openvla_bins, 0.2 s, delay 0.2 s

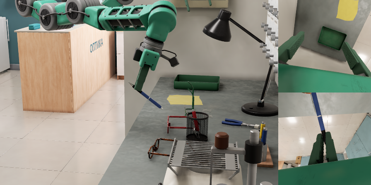R -7 -5 1364, -32 92 24, 5 27 -96, 8. L 312 -449 2256, 22 97 -6, -95 23 19, 104. Camera 608, -1 -96 -27

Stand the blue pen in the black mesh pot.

140 116 136 124 100 130 0 128 128 128 128 128 128 255
